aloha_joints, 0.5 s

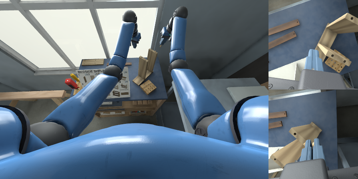R joints 7 62 57 12 -105 -7, 766 -257 1209, 26 17 -95, 10 -98 -15, 6. L joints -20 61 60 2 -103 -8, 730 -34 1213, 28 -15 -95, -49 -87 -1, 0. Torso joints 770. Base. Head -2 62. Camera 95 -3 1677, 47 -2 -88, -4 -100 0
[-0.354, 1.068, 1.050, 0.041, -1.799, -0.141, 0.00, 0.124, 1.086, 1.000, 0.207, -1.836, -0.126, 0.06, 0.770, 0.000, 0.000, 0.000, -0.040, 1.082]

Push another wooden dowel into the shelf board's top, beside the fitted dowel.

[-0.355, 1.069, 1.050, 0.040, -1.799, -0.140, 0.00, -0.022, 1.108, 0.874, 0.044, -1.708, -0.012, 0.00, 0.770, 0.000, 0.000, 0.000, -0.039, 1.082]
